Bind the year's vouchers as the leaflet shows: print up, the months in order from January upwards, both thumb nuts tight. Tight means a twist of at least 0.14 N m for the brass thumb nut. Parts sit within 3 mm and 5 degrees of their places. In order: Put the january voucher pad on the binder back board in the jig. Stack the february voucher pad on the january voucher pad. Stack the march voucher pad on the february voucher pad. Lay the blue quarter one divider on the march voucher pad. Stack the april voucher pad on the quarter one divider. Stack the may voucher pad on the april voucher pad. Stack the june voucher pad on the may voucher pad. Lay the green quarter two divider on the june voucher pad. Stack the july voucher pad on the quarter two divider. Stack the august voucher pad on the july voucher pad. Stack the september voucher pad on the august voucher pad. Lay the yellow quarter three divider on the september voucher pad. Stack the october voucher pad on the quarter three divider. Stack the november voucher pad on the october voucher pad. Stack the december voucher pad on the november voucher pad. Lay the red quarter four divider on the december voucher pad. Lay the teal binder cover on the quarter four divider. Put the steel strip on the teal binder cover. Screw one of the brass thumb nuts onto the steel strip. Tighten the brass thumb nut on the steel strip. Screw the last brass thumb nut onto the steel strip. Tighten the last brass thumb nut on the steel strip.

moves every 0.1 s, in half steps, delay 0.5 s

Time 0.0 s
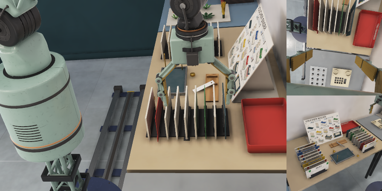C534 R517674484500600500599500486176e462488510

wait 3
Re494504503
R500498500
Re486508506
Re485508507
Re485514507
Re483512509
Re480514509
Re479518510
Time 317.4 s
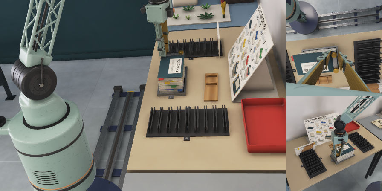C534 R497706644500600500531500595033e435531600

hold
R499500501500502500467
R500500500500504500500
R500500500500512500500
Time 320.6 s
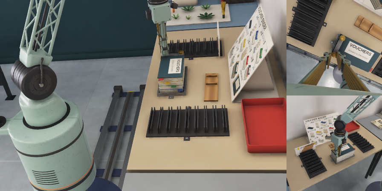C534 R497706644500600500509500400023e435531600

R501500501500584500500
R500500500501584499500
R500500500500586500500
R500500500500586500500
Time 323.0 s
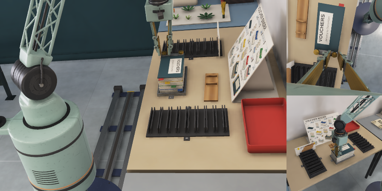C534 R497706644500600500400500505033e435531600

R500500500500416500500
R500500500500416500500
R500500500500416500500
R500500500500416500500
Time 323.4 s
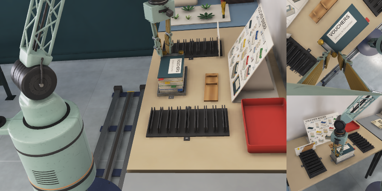C534 R497706644500600500416500446033e435531600

R500500500500414500500
R500500500500414500500
R500500500500416500500
R500500500500416500500
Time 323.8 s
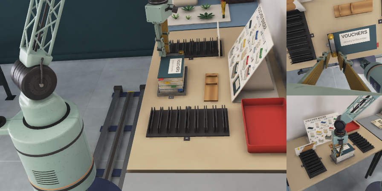C534 R497706644500600500461500408033e435531600

R500500500500416500500
R500500500500416500500
R500500500500416500500
R500500500500416500500
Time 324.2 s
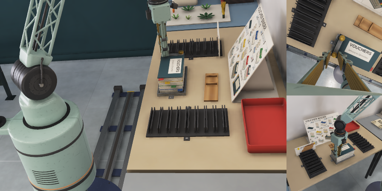C534 R497706644500600500522500402033e435531600

R500500500500416500500
R500500500500416500500
R500500500500416500500
R500500500500414500500
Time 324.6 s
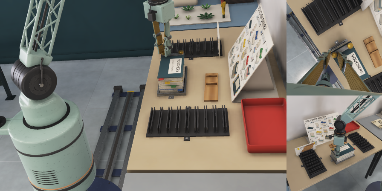C534 R497706644500600500574500433033e435531600

R500500500500414500500
R500500500500414500500
R500500500500416500500
R500500500500416500500
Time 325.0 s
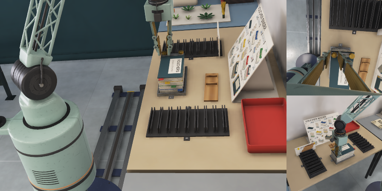C534 R497706644500600500599500487033e435531600

R500500500500416500500
R500500500500416500500
R500500500500416500500
R500500500500416500500
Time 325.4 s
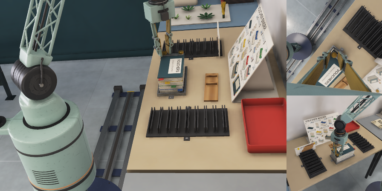C534 R497706644500600500588500547033e435531600

R500500500500416500500
R500500500500416500500
R500500500500436500500
R500500500500470500500
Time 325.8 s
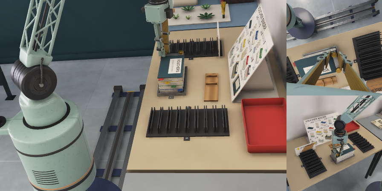C534 R497706644500600500546500589033e435531600

hold
R500500500500500500500
hold
R500500500500500500467
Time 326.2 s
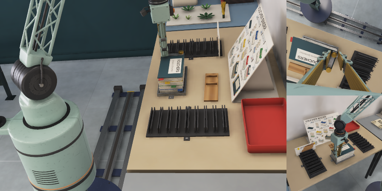C534 R497706644500600500487500599033e435531600

R500500500500504500500
R500500500500506500500
R500500500500526500500
R500500500500556500500
R500500500500580500500
R500500500500586500500
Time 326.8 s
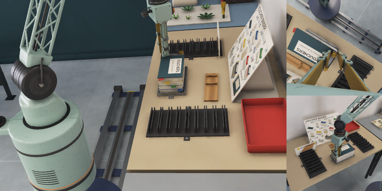C534 R497706644500600500473500596033e435531600

R501500501500586500500
R501500501500584500500
R501500501500584500500
R500500500501586499500
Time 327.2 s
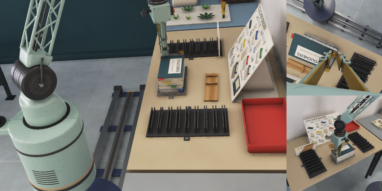C534 R497706644500600500492500600023e435531600

R500500500500586500500
R501500501500584500500
R501500501500584500500
R501500501500584500500
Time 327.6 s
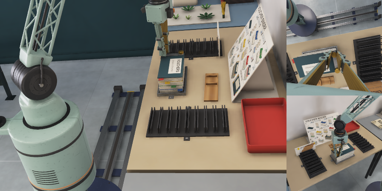C534 R497706644500600500551500586023e435531600

R501500501500586500500
R501500501500584500500
R501500501500584500500
R501500501500584500500
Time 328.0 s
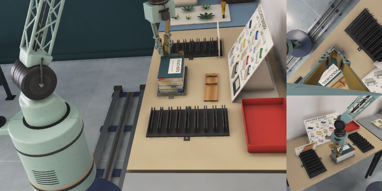C534 R497706644500600500591500540023e435531600

R501500501500584500500
R501500501500584500500
R501500501500586500500
R501500501501586499500
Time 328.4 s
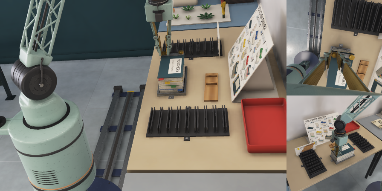C534 R497706644500600500598500480023e435531600

R501500501500584500500
R501500501500584500500
R501500501500584500500
R500500500501584499500
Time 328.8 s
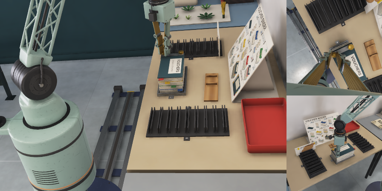C534 R497706644499600500569500428023e435531600

R501500501500586500500
R501500501500586500500
R501500501500586500500
R500500500501584499500
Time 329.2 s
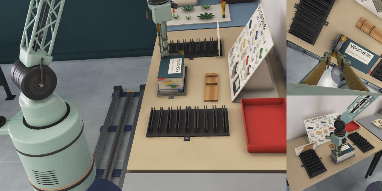C534 R497706644499600500515500401023e435531600

R501500501500584500500
R501500501500584500500
R501500501500584500500
R500500500501586499500
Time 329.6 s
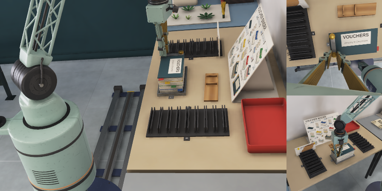C534 R497707644499600500455500411023e435531600

R501500501500586500500
R501500501500584500500
R501500501500584500500
R500500500501584499500
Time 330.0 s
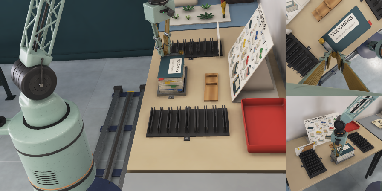C534 R497707644499600500412499452023e435531600

R501500501501574499500
R501500501499544499500
R501500501500516500500
hold
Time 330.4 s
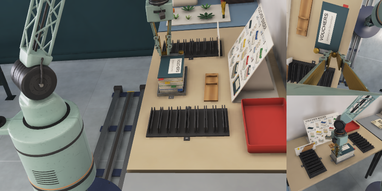C534 R497707644499600500401499512023e435531600

hold
R501500501499494499510
R501500501499486499500
R500500500500460500500
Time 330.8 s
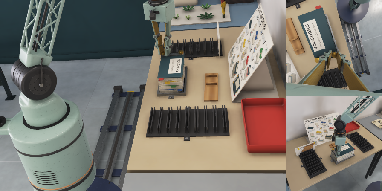C534 R497707644500600500418500557023e435531600

R499498499500432500500
R500500500500418500500
R500500500500414500500
R500500500500414500500
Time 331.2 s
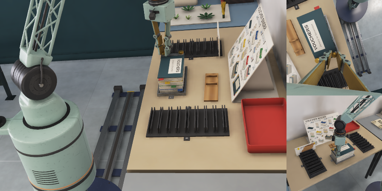C534 R497707644500600500418500558024e435531600

R500500500500414500500
R500500500500416500500
R500500500500416500500
R499500499500416500500
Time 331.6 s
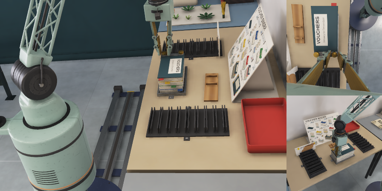C534 R497706644500600500402500520033e435531600

R500500500500416500500
R500500500500416500500
R500500500500416500500
R500500500500414500500
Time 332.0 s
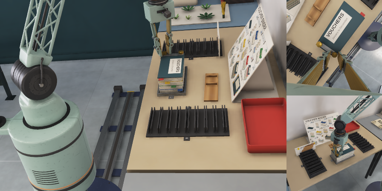C534 R497707644500600500408500460033e435531600

R500500500499414501500
R500500500500416500500
R500500500500416500500
R500500500500416500500
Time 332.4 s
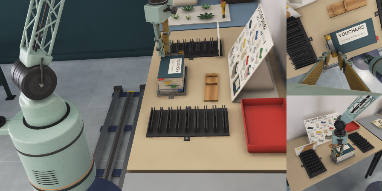C534 R497707644500600500448500415033e435531600

R500500500500416500500
R500500500500416500500
R500500500500416500500
R500500500500416500500
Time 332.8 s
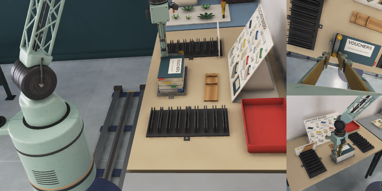C534 R497707644500600500507500400033e435531600

R500500500500416500500
R500500500500416500500
R500500500500414500500
R500500500500414500500
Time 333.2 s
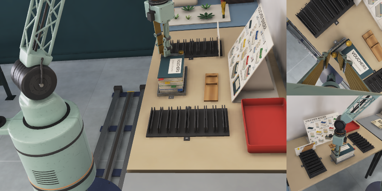C534 R497707644500600500563500422033e435531600

R500500500500416500500
R500500500501416499500
R500500500501416499500
R500500500500416500500
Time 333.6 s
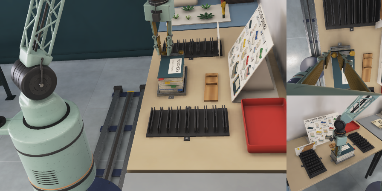C534 R497706644500600500596500472033e435531600

R500500500500416500500
R500500500500416500500
R500500500500416500500
R501500501500414500500
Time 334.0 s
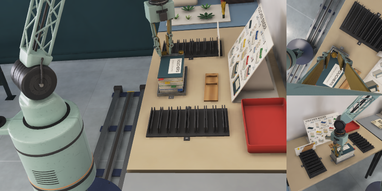C534 R497707644500600500595500533033e435531600

R500500500500414500500
R500500500500416500500
R500500500500416500500
R500500500500436500500
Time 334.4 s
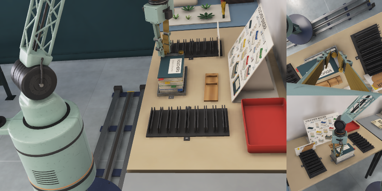C534 R497706644500600500559500581033e435531600

R500500500500470500500
hold
R500500500
R500500500500500500467
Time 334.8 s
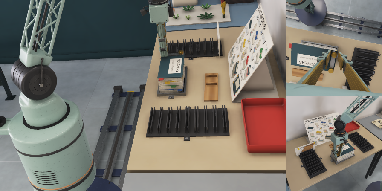C534 R497707644500600500502500600033e435531600

R500500500500502500500
R500500500500506500500
R500500500500528500500
R500500500501558499500
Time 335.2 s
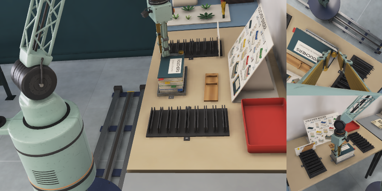C534 R497707644500600500473500596033e435531600

R500500500500578500500
R500500500500584500500
R499500501500586500500
R499500501500586500500
R499500501500584500500
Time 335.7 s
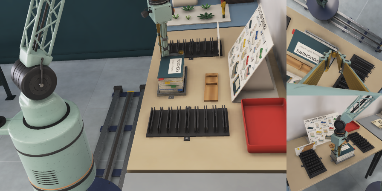C534 R497707644500600500481500598024e435531600

R501500501501584501500
R501500501500584500500
R501500501500586500500
R500500503500584500500
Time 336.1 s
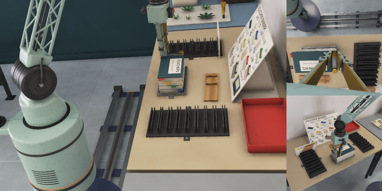C534 R497707644500600500538500592023e435531600

R500500503501584501500
R501500501501586501500
R501500501500586500500
R501500501500584500500
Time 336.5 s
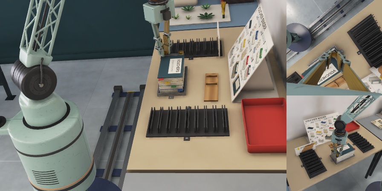C534 R497707644500600500584500554023e435531600

R500500503501584499500
R501500501501584499500
R501500501500586500500
R501500501500586500500
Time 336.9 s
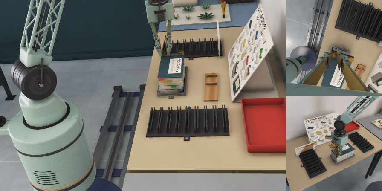C534 R497707644500600500600500496023e435531600

R501500501500584500500
R501500501501584499500
R501498501501586499500
R501500501501586499500
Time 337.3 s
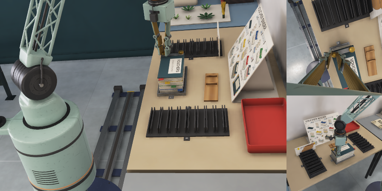C534 R497707644500600500580500439023e435531600

R501500501500584500500
R501498501501584501500
R501498501500584500500
R501498501501584499500
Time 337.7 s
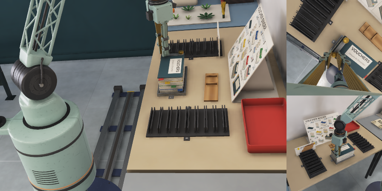C534 R497707644500600500530500405023e435531600

R501500501500584500500
R501498501501586499500
R501498501500586500500
R500498500501584499500
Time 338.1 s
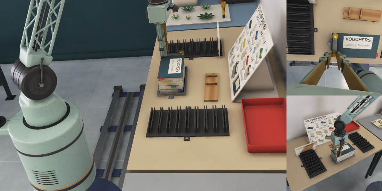C534 R497707644500600500470500405023e435531600

R500498500500584500500
R500498500501584499500
R500498500500584500500
R500498500501586499500
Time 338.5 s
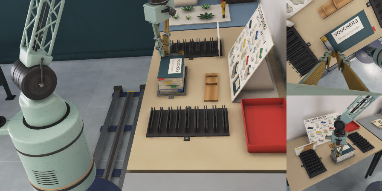C534 R497707644500600500420499440023e435531601

R500498500500586500500
R500498500500574500500
R500498500500544500500
hold
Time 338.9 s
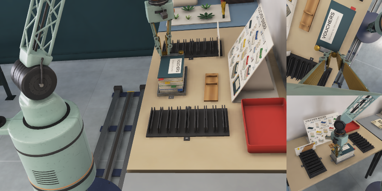C534 R497707644500600500400500496023e435531601

hold
hold
hold
hold
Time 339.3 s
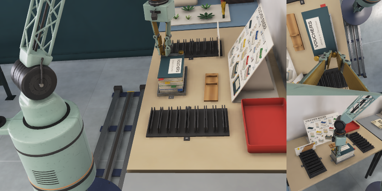C534 R497707644500600500415500552023e435531600

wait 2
R500496500500498500510
R500496500500488500500
R500496500500462500500
R500498500500434500500
R500500500500418500500
R500502500500416500500
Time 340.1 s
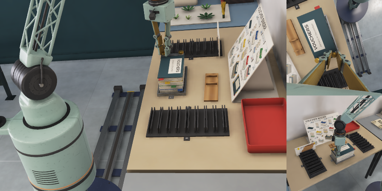C534 R497707644500600500418500558023e435531600

R500500500500416500500
R500500500500416500500
R500500500500416500500
R500500500500416500500
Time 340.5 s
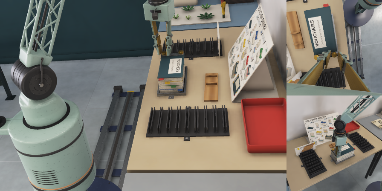C534 R497706644500600500406500535033e435531600

R500500500500418500500
R500500500500418500500
R500500500500416500500
R500500500500416500500
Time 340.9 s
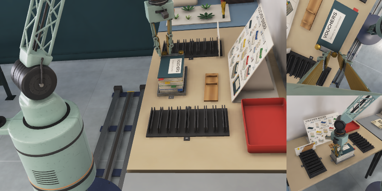C534 R497706644500600500403500475033e435531600

R499500499500416500500
R500500500500416500500
R500500500500416500500
R500500500500416500500
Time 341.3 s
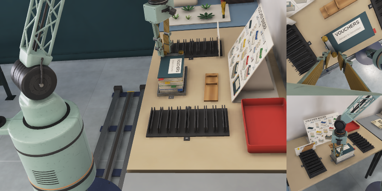C534 R497706644500600500434500425033e435531600

R500500500500418500500
R500500500500418500500
R500500500500418500500
R500500500500416500500
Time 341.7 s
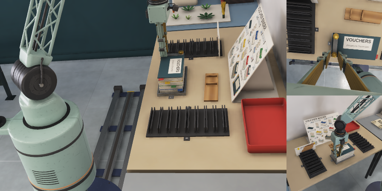C534 R497707644500600500488500401033e435531600

R500500500500416500500
R500500500500416500500
R500500500500416500500
R500500500500418500500
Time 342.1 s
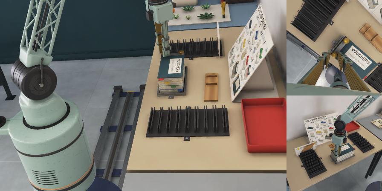C534 R497706644500600500547500412033e435531600

R500500500500418500500
R500500500500416500500
R500500500500422500500
R500500500500450500500
